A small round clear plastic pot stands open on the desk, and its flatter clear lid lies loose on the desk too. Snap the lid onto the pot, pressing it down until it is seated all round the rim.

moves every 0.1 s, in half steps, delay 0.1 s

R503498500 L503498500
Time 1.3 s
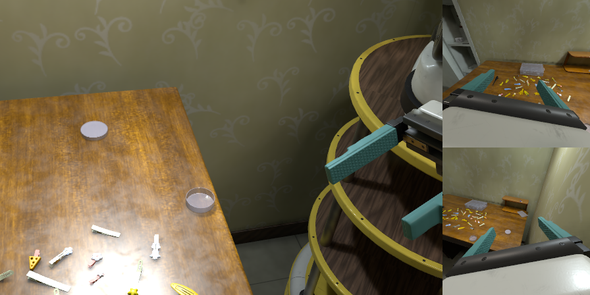C541 R523578523416534457447468579110e649501538 L546597348418529451458526587110e607503426

L488506509501504498500
L467516520501508498497
L445528536502512497500
L431538550505516494500
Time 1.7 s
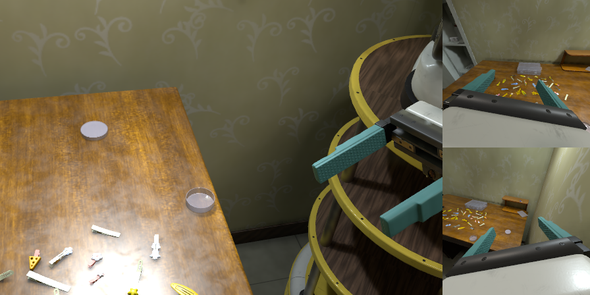C541 R524578523416534457447468579110e649501538 L541600351416530455462526589107e606503425

L424542560503518492500
L426542564503520492496
L427542568506520492500
L431540570506520492500
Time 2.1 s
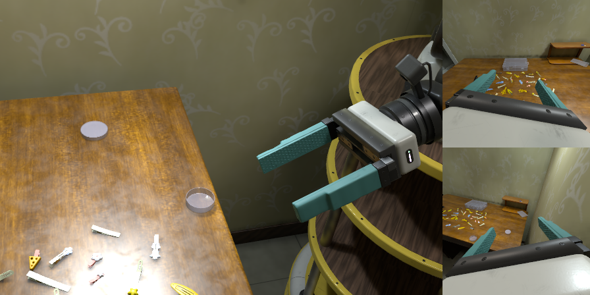C541 R523578523416534457447468579110e649501538 L524609364413536468476525594103e601505421

L433540574505518494500
L434542576505518494497
L437540578505520494500
L440540578505520494500e465520480
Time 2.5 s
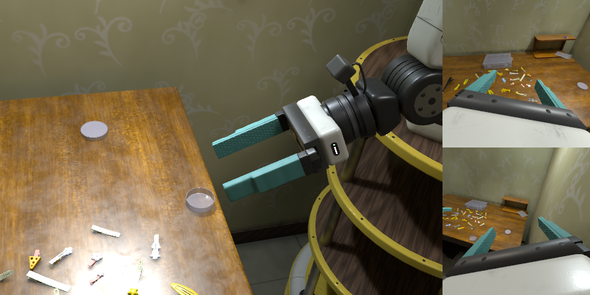C541 R523578523416534457447468579110e649501538 L509619380411542482491522597100e593508417

L441540580503520492500e462520481
L444540583503520492496
L445538584505518494500
L447538582505518494500
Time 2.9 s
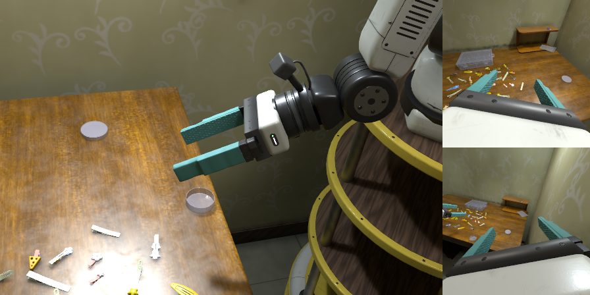C541 R523578523416534457447468579110e649501538 L495628398412547496507519598096e585513413

L448540584505520494500
L450540585505520494496
L450540585505518491500
L451540586505520491500e449534494
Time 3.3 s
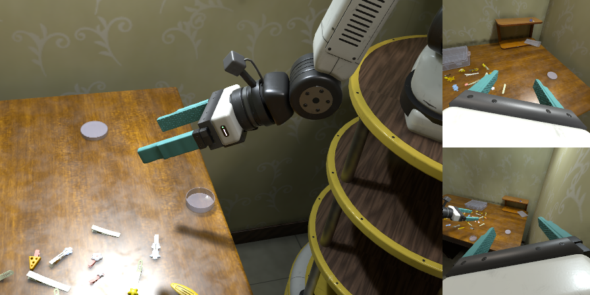C541 R523578523416534457447468579110e649501538 L483637416415552511521515597092e573519412

L453540587505520494500e448540493
L454540586505518494497e446542498
L454540589505518494500
L457542585505520494500
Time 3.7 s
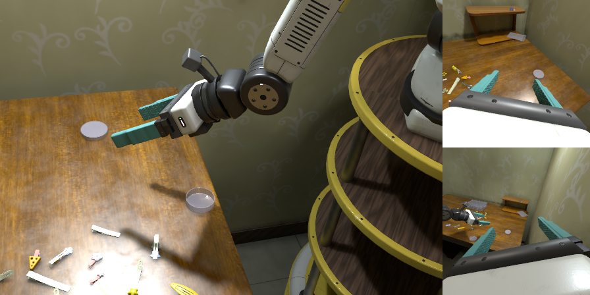C541 R523578523416534457447468579110e649501537 L471647435421556524536510593089e562527411

L457544585505520494500
L458544584505518494496
L458548584503518492500
L459550582503520492500e448568498
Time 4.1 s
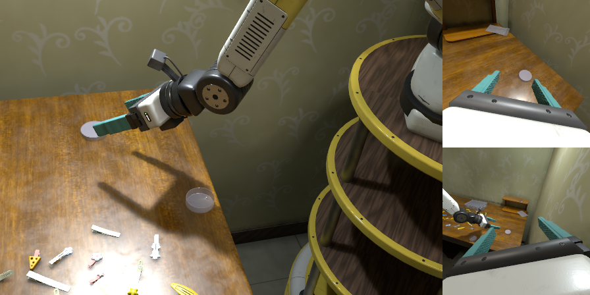C541 R523578523416534457447468579110e649501537 L461657454428559538549505587085e550538413

L466546567504516495500
L475538546504512495500
L485526529
L493514512500502500500
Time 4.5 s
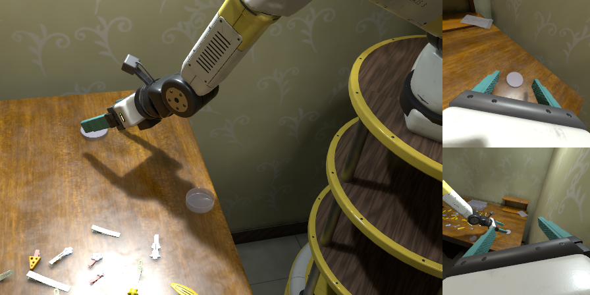C541 R523578523416534457447468579110e649501537 L454667467436561546559500581085e541551412

L498506506
hold
hold
L502498501
hold
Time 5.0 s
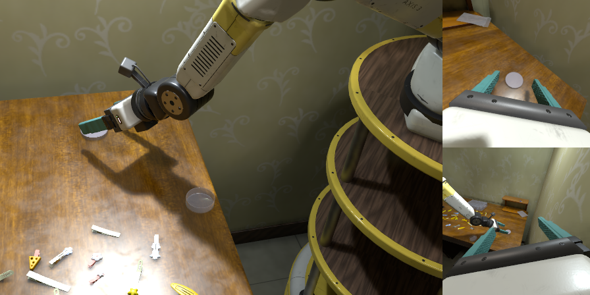C541 R523578523416534457447468579110e649501537 L453669468436561547559500581085e539554413

hold
L503498500
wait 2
L506496499
hold
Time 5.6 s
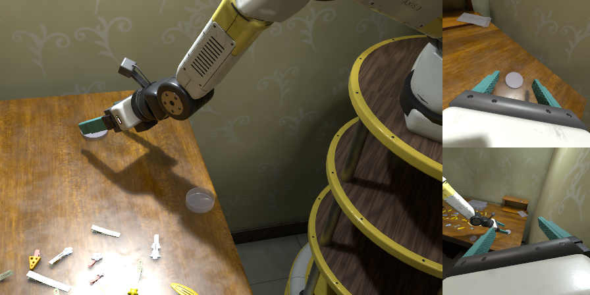C541 R523578523416534457447468579110e649501537 L453669468436561547559500581085e539554413

hold
L500500503500500500496
L491508508
L481520515500500500485
L477530517
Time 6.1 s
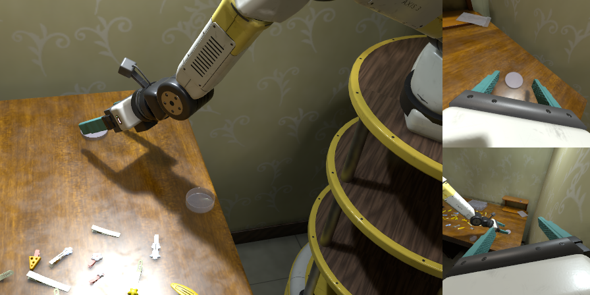C541 R523578523416534457447468579110e649501537 L452670468436561547559500581085e538554413

L478534516
L487528510
L495518506
hold
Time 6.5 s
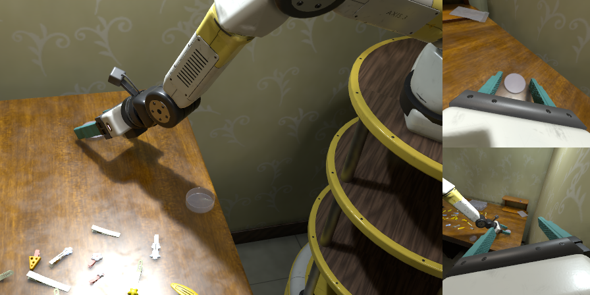C541 R523578523416534457447468579110e649501537 L447677471436561547559500581070e533562416

hold
hold
L502498501500500500484
hold
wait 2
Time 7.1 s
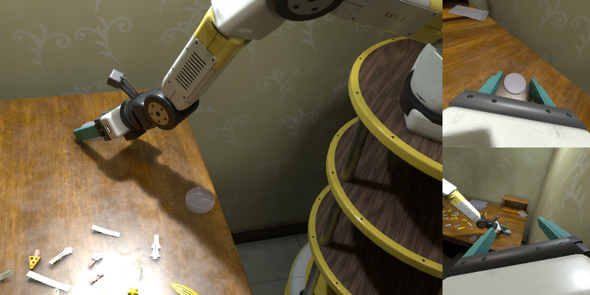C541 R523578523416534457447468579110e649501537 L447678472436561547559500581070e533563416

hold
hold
hold
L503498500502500501496
hold
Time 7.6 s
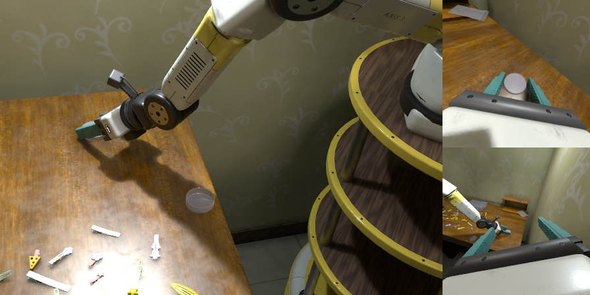C541 R523578523416534457447468579110e649501537 L447678472436561547559500581057e533563416

hold
hold
L515476494e513484487
L528454484
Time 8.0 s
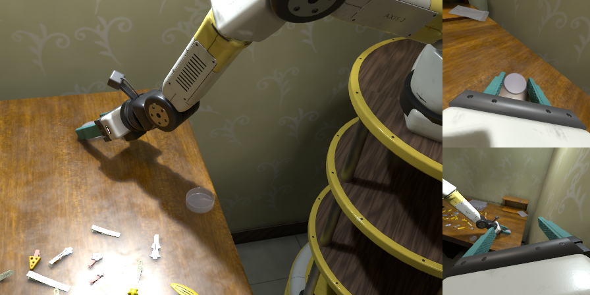C541 R523578523416534457447468579110e649501537 L447678472436560547559500581057e533563416

R504498501 L550446465500498500500
L567450453500496500500
L578460444500494500500
L581470441500492500500
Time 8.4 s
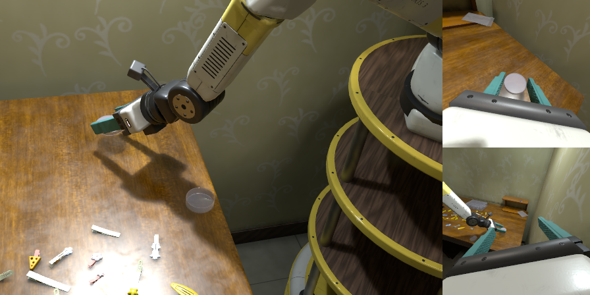C541 R523578523416534457447468579110e649501537 L459667463434560545557500582057e541551412

L582478439502492501500e545462471
L584484441502492501500e546470467
L584488441502492501500e543474467
L585492439500492500500e542478469
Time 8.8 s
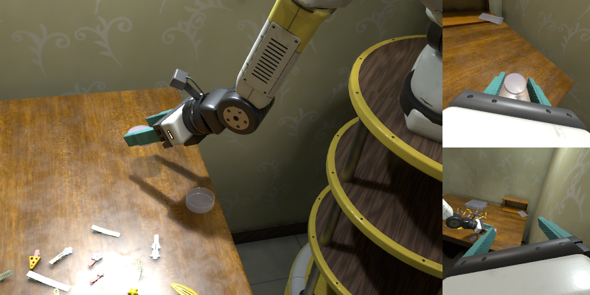C541 R523578523416534457447468578110e649501538 L477663450431560541551500586057e551541406

L583498438500494500500
L583500438502494501500
L585504439500492503500
L585508439499492502500
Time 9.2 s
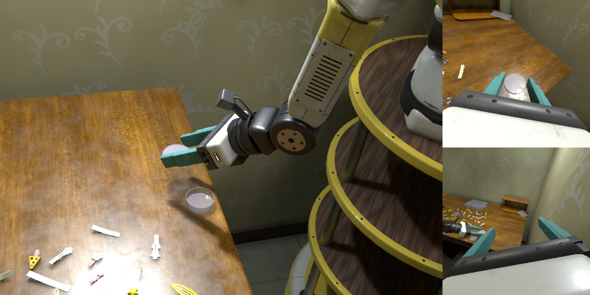C541 R523578523416534457447468578110e649501538 L495662436429559538546500589057e560537399

L582514439500492500500e537510455
L578518441502492501500
L562520452
L543520467500496500500
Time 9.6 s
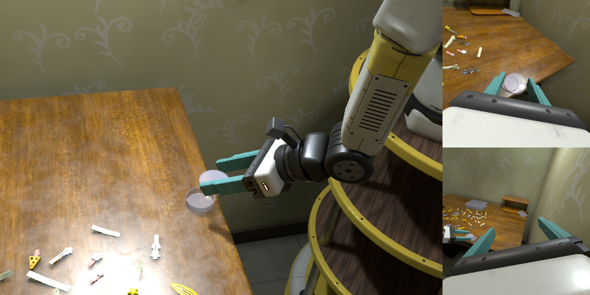C541 R523578523416534457447468578110e649501538 L512666423426558533541500591057e569539390

L526514482
L515510491
L506504495
L504500498
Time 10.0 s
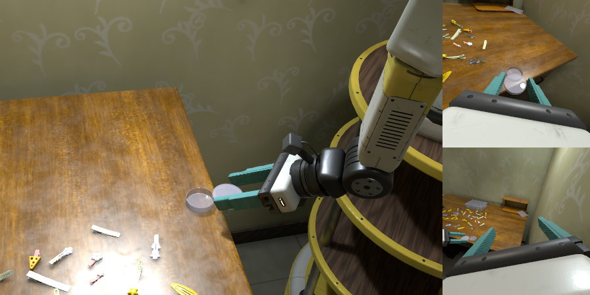C541 R523578523416534457447468579110e649501538 L517669420426559532540500592057e571542385

hold
L503500500
hold
hold
hold
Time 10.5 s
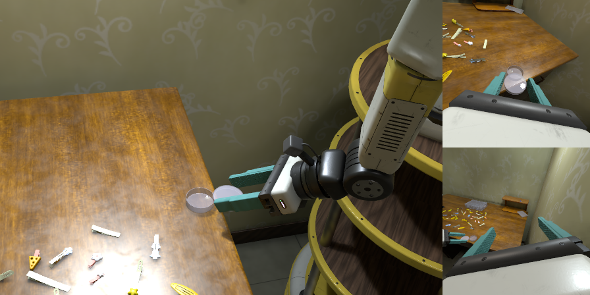C541 R523578523416534457447468579110e649501538 L517669419426559532540500592057e571543385

L488502503504500511500
L473508509510500523500
L466510512512500527500
L466510514510500523500
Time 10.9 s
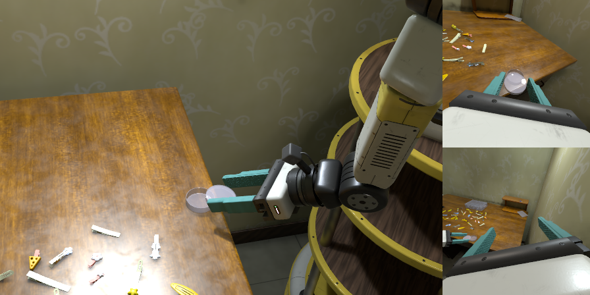C541 R523578523416534457447468579110e649501538 L513671420420549535540500592057e569549381

L471508515505500514500
L476506512
L483502509e492510501
L487500507
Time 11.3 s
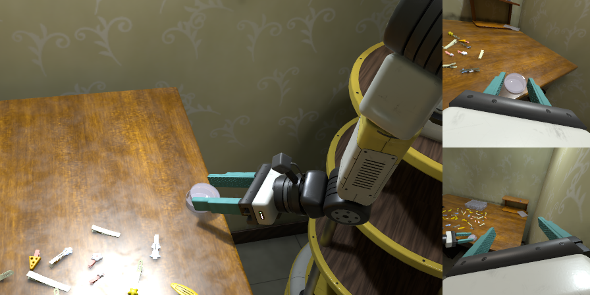C541 R523578523416534457447468579110e649501538 L506673423416541536540500592057e566560377

L494502505496500492500
L496504505494500485500
L498502503492500481500
L497504500491500478500
